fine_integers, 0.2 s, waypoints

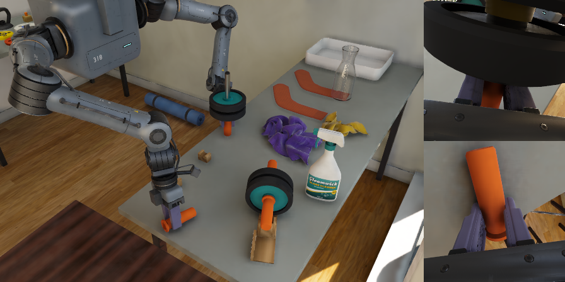R 568 -284 19, 19 -11 -98, 93 -31 21, 27. L 449 169 61, 64 -77 0, -77 -64 0, 27. Base. Camera 1099 -796 826, -49 64 -59, 81 59 -3
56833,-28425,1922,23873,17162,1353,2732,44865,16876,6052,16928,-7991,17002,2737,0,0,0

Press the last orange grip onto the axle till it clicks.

56762,-28092,3822,23910,17207,1327,45,44893,16869,6144,16946,-7868,16962,87,2,16,1
